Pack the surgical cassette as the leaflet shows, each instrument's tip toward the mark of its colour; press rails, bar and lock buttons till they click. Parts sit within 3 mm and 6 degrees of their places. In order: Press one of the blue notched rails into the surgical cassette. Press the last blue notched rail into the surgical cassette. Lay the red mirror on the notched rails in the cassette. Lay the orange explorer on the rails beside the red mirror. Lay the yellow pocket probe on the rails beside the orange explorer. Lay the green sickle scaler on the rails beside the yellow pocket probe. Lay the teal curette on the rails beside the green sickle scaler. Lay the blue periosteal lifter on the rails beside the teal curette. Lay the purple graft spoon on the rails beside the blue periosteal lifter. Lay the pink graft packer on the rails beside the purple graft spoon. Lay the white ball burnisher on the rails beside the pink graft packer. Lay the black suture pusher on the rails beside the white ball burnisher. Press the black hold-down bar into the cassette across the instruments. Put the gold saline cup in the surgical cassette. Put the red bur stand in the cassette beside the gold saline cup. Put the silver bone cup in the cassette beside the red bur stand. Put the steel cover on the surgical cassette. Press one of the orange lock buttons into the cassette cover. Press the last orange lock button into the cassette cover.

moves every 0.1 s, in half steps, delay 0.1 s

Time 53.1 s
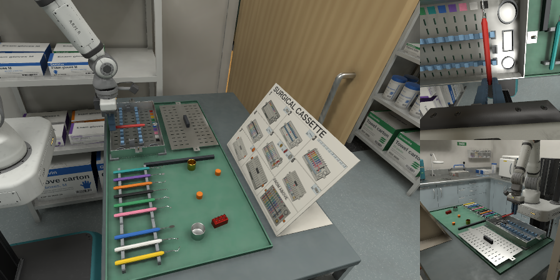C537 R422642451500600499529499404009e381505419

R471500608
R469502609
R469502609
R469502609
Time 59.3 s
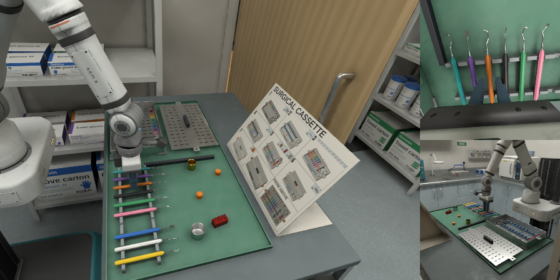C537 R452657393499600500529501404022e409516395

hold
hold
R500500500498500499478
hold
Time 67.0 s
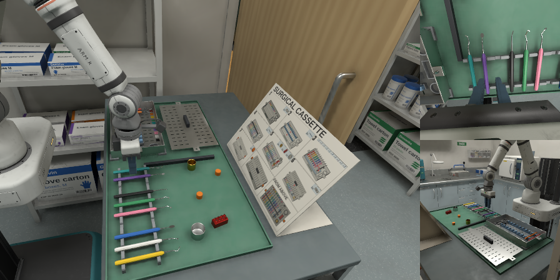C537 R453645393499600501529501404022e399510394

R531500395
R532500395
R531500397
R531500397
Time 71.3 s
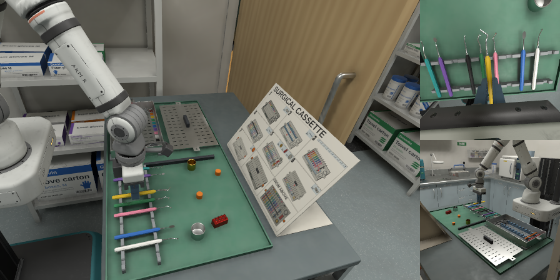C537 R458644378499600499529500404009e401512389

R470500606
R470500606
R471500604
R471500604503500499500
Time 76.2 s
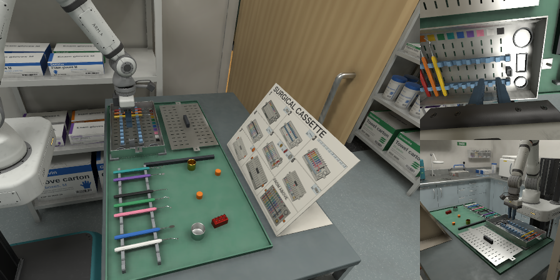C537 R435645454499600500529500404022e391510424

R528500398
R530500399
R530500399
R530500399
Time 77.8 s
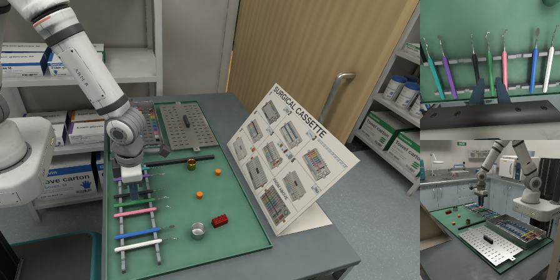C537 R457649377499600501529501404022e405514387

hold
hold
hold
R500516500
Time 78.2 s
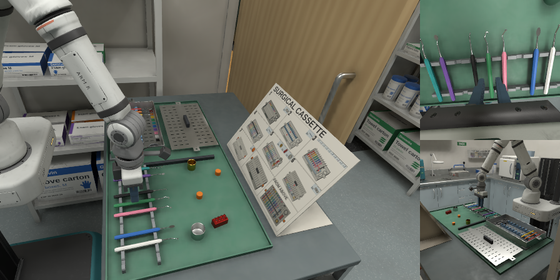C537 R457650377499600500529500404022e406514387

R501532498
R501536498
R500530500
R499518502
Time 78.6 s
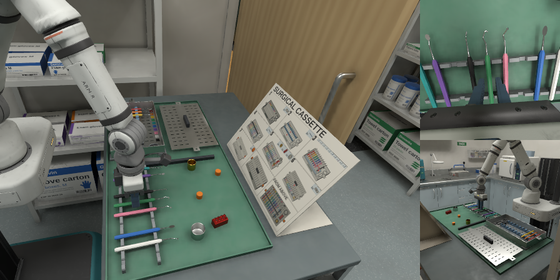C537 R457656376499600500529501404022e410517386

hold
R500500500
R498500499500500500479
hold
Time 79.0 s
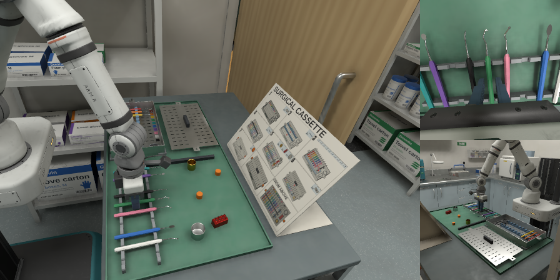C537 R457658377499600500529500404020e411518386

R500500500
hold
hold
hold
R500486500
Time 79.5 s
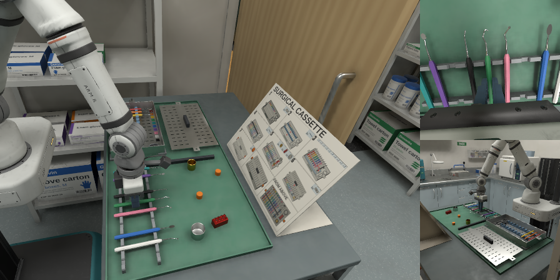C537 R457658377499600500529500404009e412518386

R499472502
R493452519
R489440541
R480450568
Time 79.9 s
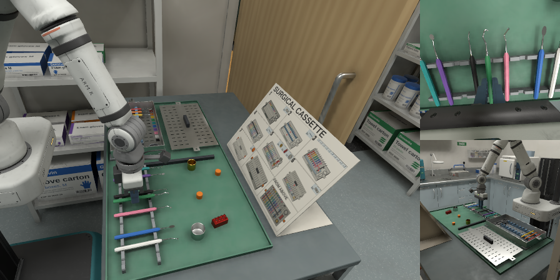C537 R457650379500600500529500404009e404513390

R474470590
R473486600
R471494604
R470498606
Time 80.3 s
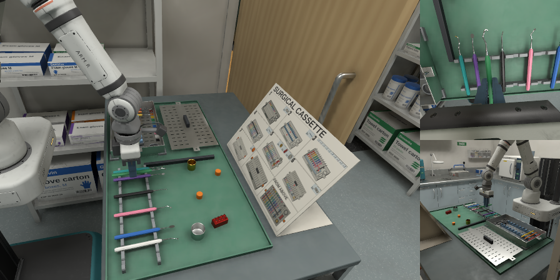C537 R451644399499600499529500404009e397509400

R470500606
R470502606
R470500606
R470500606
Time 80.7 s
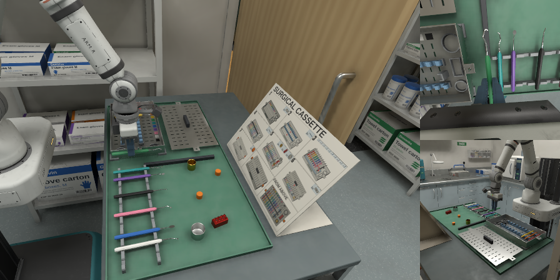C537 R445644421499600499529499404009e393508410

R471500604
R473500605
R472500607
R470502606
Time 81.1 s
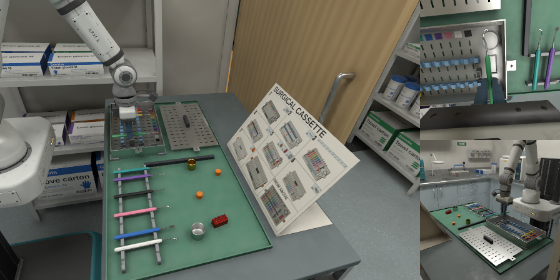C537 R438644444500600499529499404009e391509419

R470502606
R470502606
R471506604
R473518600
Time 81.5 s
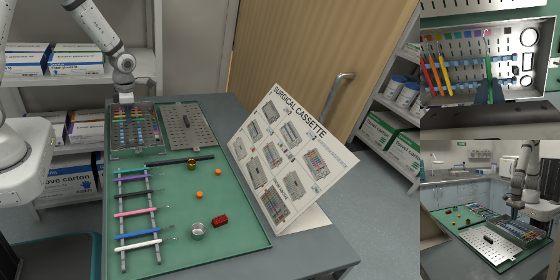C537 R432645466500600499529499404009e390512431

R476530590
R485536562
R494538530
R498528508
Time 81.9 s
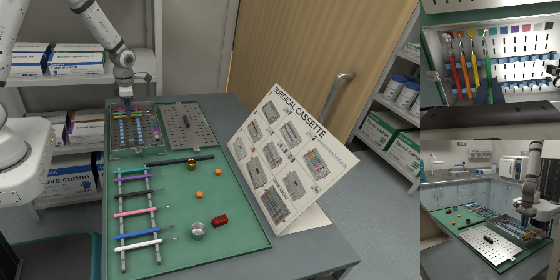C537 R427651483500600499529499404009e392517441

R499516502
R500506500
hold
hold
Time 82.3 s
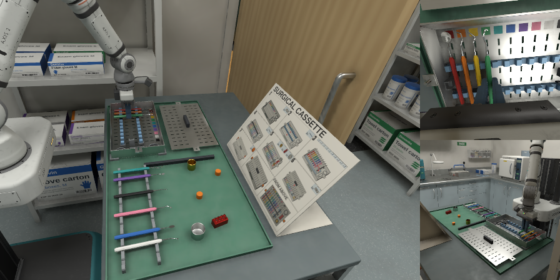C537 R427654483500600499529500404009e393518442

hold
R500508500
R500516500
R500518500
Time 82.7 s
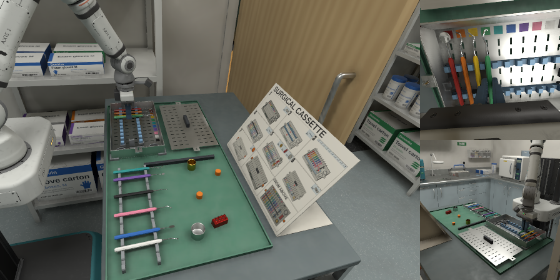C537 R427656483500600499529500404009e394519443

R500514500
R498508499
R500504500500500500510
R500502500500500500505
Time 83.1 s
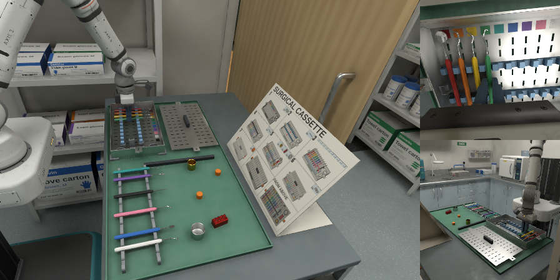C537 R427658483500600499529499404009e395520444

hold
hold
hold
hold
R500486500
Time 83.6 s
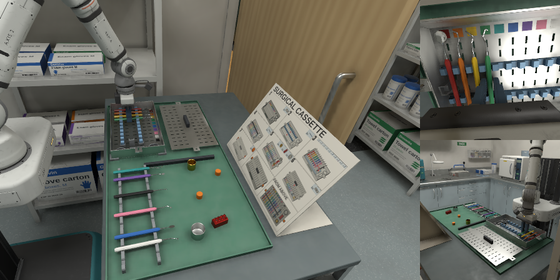C537 R427658483500600499529499404014e395520445

R499472497
R502450487
R508438470500500500508
R517450439
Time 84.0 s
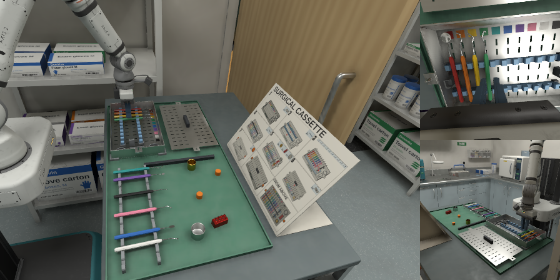C537 R428649480500600499529500404014e390515438

R524472409
R529490396
R530496394
R527500395
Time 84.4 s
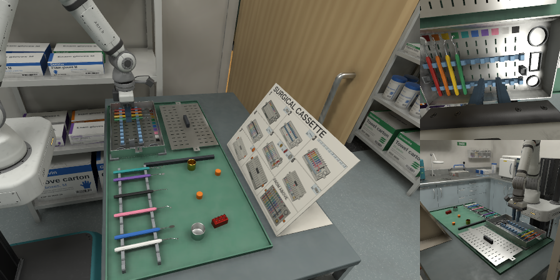C537 R434645459499600500529500404022e390510425

R528500393
R530500394
R530500394
R528502393
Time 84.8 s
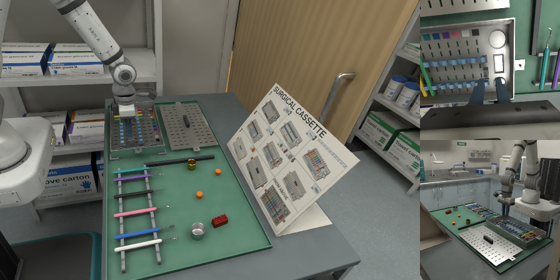C537 R439645439499600500529501404022e392509417

R531502392
R529506396
R527510404
R519518429
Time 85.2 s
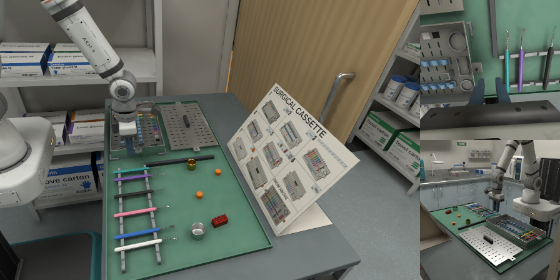C537 R446646415499600501529501404022e395509405

R512524457
R507522481
R503514495
hold
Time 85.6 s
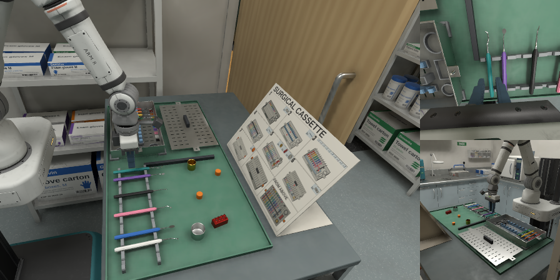C537 R448650409499600500529500404022e400511403

hold
hold
R500516500
R500532500
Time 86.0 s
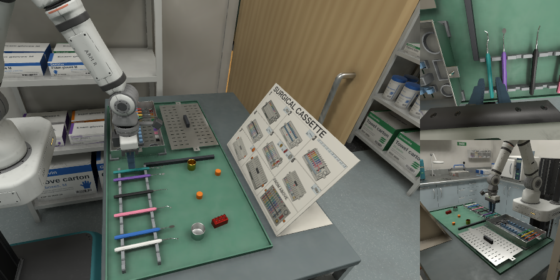C537 R448650409500600500529500404022e400511403

R502536501
R500532500
R498518499
hold
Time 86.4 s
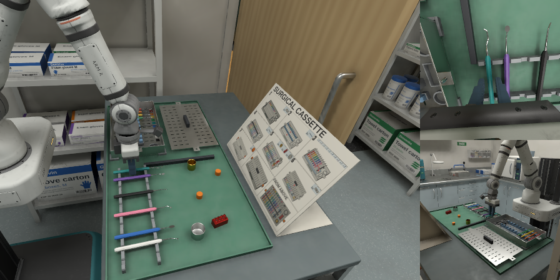C537 R447658409499600500529500404022e407515404

R500500500
R500500500500500500479
hold
hold
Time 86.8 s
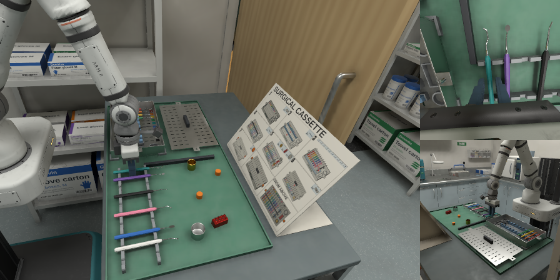C537 R447658409499600500529500404021e407515404

hold
hold
hold
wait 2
R500488500
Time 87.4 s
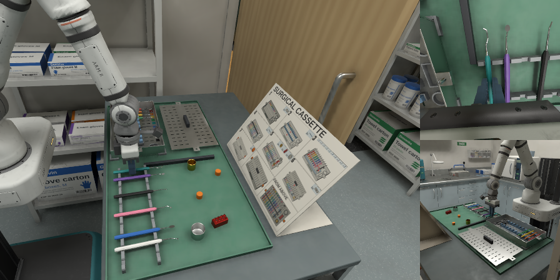C537 R447658409499600500529500404009e407515404

R499472502
R496452513
R490438533
R483444561
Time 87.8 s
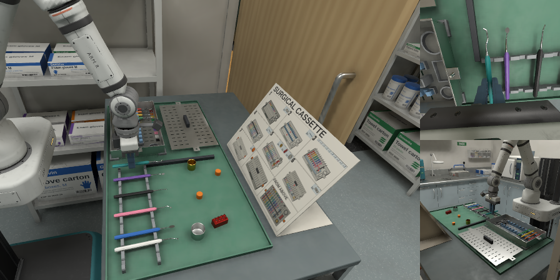C537 R447648412500600500529500404009e398510405

R476460584
R474480599
R472492602
R472498602
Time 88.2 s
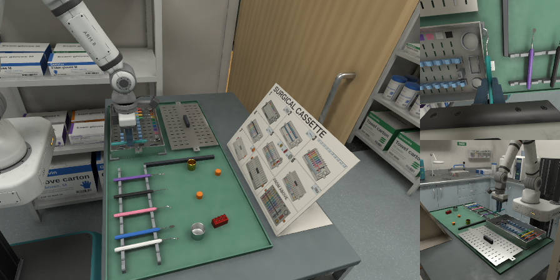C537 R441643432500600499529499404009e391508412

R472500602
R473500605
R473502605
R471504604
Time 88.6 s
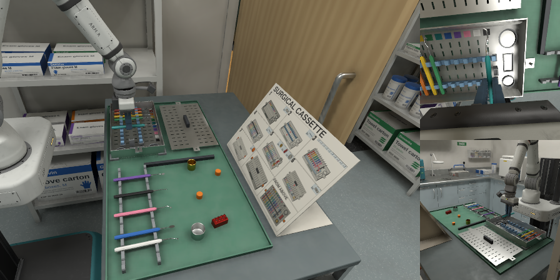C537 R435643454500600499529499404009e389509422

R472512602
R476524595
R480538582
R486544551
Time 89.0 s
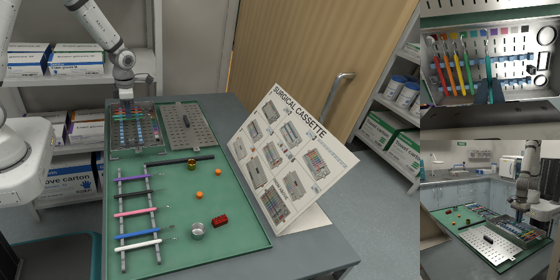C537 R430648474500600499529499404009e391514435

R493540523
R499528506
R502516501
R500508500
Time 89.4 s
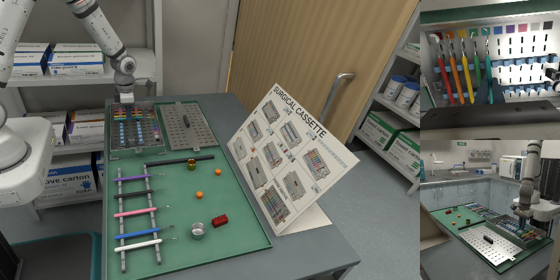C537 R429654477499600499529500404009e394517439

hold
hold
R500508500
R500514500
R500518500
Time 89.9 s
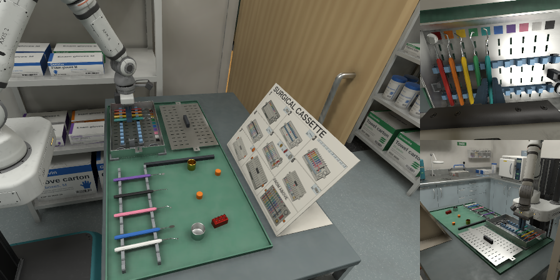C537 R429656477499600499529500404009e395518440

R498516499
hold
R500502500500500500510
R500502500500500500505
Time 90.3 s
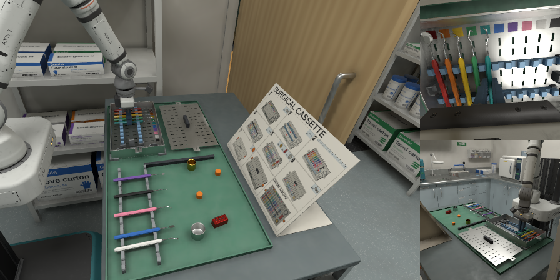C537 R429658477499600499529500404009e396519441

hold
hold
hold
hold
R500488500
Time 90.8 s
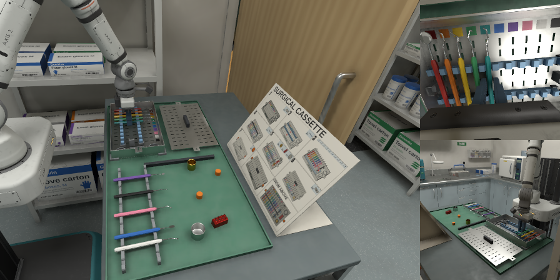C537 R429658477499600499529500404014e396519442

R501472498
R500450491
R504438478500500500508
R515450447
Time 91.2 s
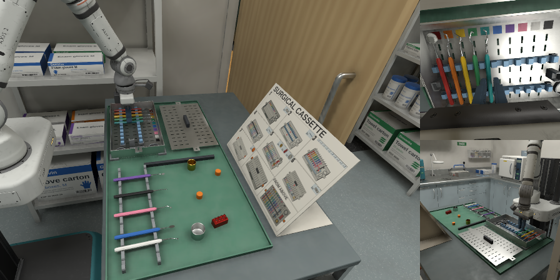C537 R429650476500600499529500404014e391514435

R524472414
R529490401
R530496399
R530500399
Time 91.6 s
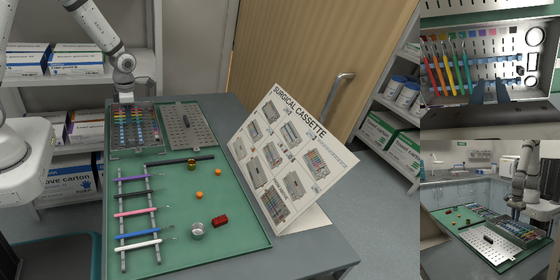C537 R434645458499600500529500404022e391510423

R529500396
R529500396
R531500397
R531502397
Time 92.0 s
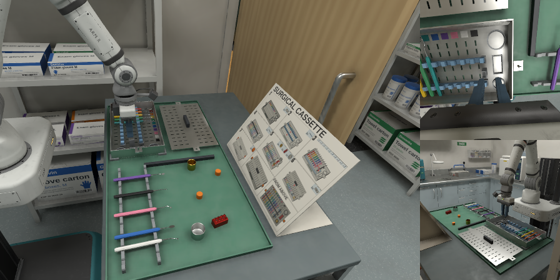C537 R440645436499600500529501404022e393508413

R531502397
R528500398
R528500398
R531500397
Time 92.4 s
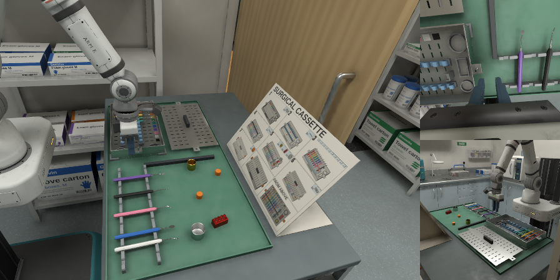C537 R447645414499600501529501404022e396509404

R531500397
R531500397
R531500397
R531500397
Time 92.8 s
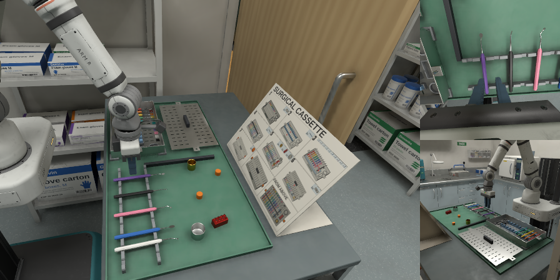C537 R453645392499600501529501404022e399510394

R531502397
R531502397
R529502396
R529506401
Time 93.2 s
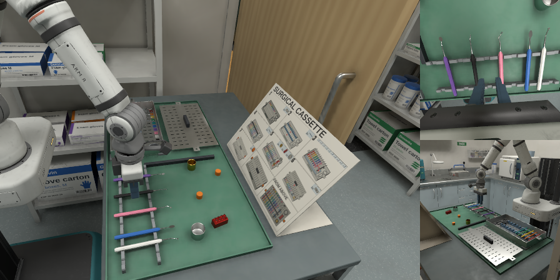C537 R460645370499600501529501404022e404514384

R526510410
R521518435
R512522461
R505520485
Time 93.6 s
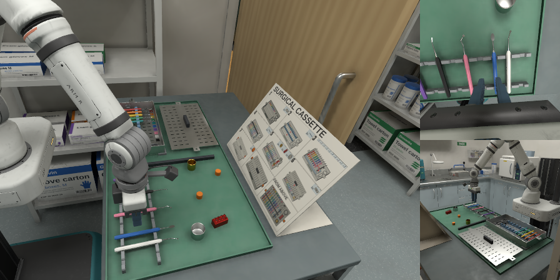C537 R465648353499600501529501404022e409518376

R502514496
R500506500
hold
hold
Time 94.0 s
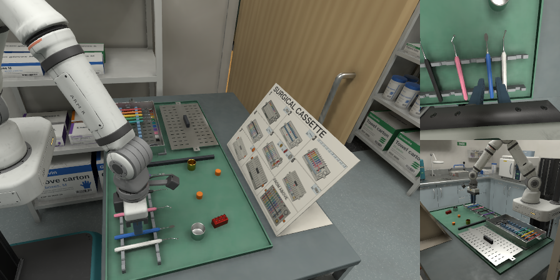C537 R465650352499600501529501404022e410519375

R500516500
R500532500
R500536500
R500530500
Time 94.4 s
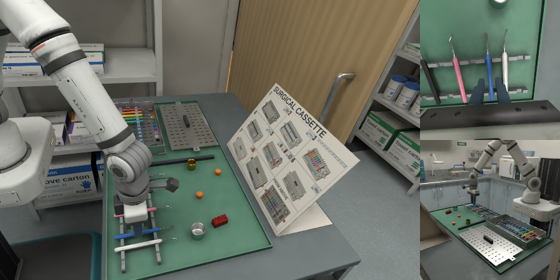C537 R465655352499600500529501404022e413522374

R498518499
R500506500
hold
R500500500500500500479
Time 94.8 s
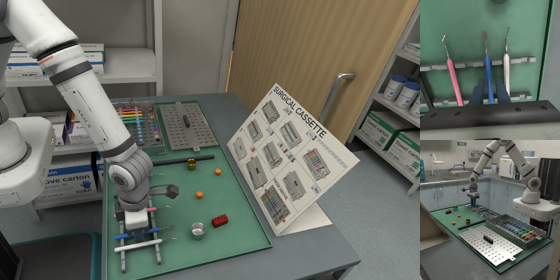C537 R465658352499600500529501404022e414523373

R500500500
hold
hold
hold
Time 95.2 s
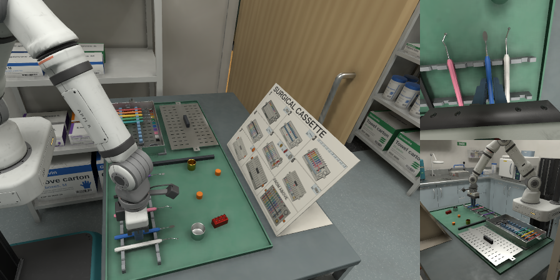C537 R465658352499600500529501404009e414523373

hold
hold
hold
R500486500
R499470502
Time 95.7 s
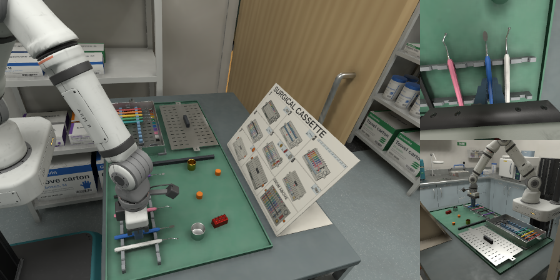C537 R465657352499600500529501404009e414523373

R495452520
R489442541
R480450568
R473468591
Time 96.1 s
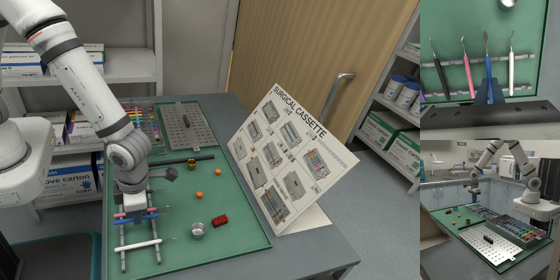C537 R463646361500600500529500404009e406516380

R471486604
R470496606
R470500606
R470500606
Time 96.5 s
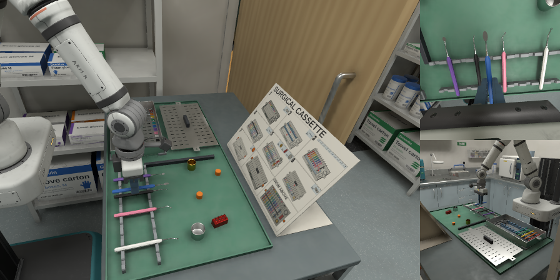C537 R456644383499600500529500404009e400511392

R470500606
R470500606
R470500606
R470500606
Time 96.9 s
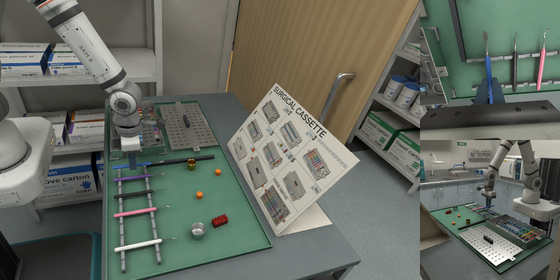C537 R450644406499600499529499404009e396509402

R470502606
R469502608
R471500608
R472498607
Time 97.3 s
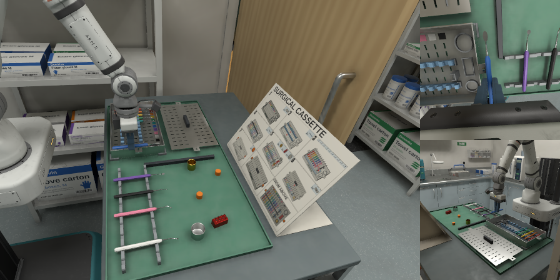C537 R444644426499600499529499404009e394508409

R470500606
R469500608
R471502608
R472506607
